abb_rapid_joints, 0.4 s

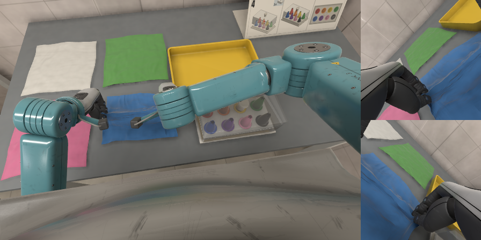R joints 67 16 -96 119 23 -101 102, 377 -12 62, -1 -1 -100, 100 -4 -1, 0, tips 13 42 123, 22 49 125, 3 54 124. L joints 1 12 -13 134 2 -91 15, 390 194 62, -1 0 -100, -100 4 1, 0, tips 19 -38 123, 22 -51 126, 6 -45 123. Torso joints 334. Base. Head -9 66. Camera 118 -9 547, 40 -6 -91, -15 -99 0
T_ROB_R: MoveAbsJ [66.8,16.4,-96.0,118.9,23.0,-100.8,101.7], vmax, fine, tool0;
T_ROB_R: g_MoveTo 0.0;
T_ROB_R: Set_thumb [13.1,42.3,122.5];
T_ROB_R: Set_index [21.9,48.6,125.1];
T_ROB_R: Set_middle [3.4,53.6,124.1];
T_ROB_L: MoveAbsJ [1.4,11.9,-12.6,134.4,1.9,-91.4,15.4], vmax, fine, tool0;
T_ROB_L: g_MoveTo 0.0;
T_ROB_L: Set_thumb [18.9,-37.9,123.3];
T_ROB_L: Set_index [22.0,-50.8,125.7];
T_ROB_L: Set_middle [5.8,-44.6,123.2];
Set_torso [334.1];
Set_base [0.0,0.0,0.0];
Set_head [-8.6,65.8];

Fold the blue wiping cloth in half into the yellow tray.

T_ROB_R: MoveAbsJ [67.9,16.3,-96.0,119.3,24.2,-101.2,102.0], vmax, fine, tool0;
T_ROB_R: Set_thumb [18.7,68.1,110.2];
T_ROB_R: Set_index [17.9,26.4,113.3];
T_ROB_R: Set_middle [4.4,45.1,120.0];
T_ROB_L: MoveAbsJ [2.2,11.8,-12.6,134.8,2.1,-92.8,15.3], vmax, fine, tool0;
T_ROB_L: Set_thumb [19.0,-66.2,109.9];
T_ROB_L: Set_index [18.1,-28.3,114.4];
T_ROB_L: Set_middle [4.9,-37.8,119.1];
Set_base [0.0,-0.1,0.0];
